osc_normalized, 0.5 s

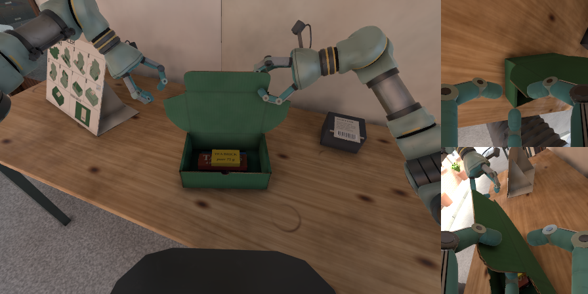R 620 -76 260, 20 90 -39, 46 -44 -77, 39, tips 0 -27 133, 22 13 133, -27 11 134. L 625 206 206, 0 -50 -87, 52 -74 43, 36, tips 0 27 133, 22 -13 133, -22 -13 133. Base. Head 2 45. Camera 108 3 522, 71 2 -70, 3 -100 0

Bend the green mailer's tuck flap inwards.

[-0.092, -0.023, -0.052, -0.340, -0.687, 0.011, 0.53, 0.000, 0.008, 0.002, 0.000, 0.000, 0.000, 0.028, 0.006, -0.010, 0.004, -0.003, -0.002, 0.005, 0.002, -0.007, 0.49, 0.000, 0.000, 0.000, 0.000, 0.000, 0.000, 0.000, 0.000, 0.000, 0.000, 0.000, 0.000, 0.000, 0.000]
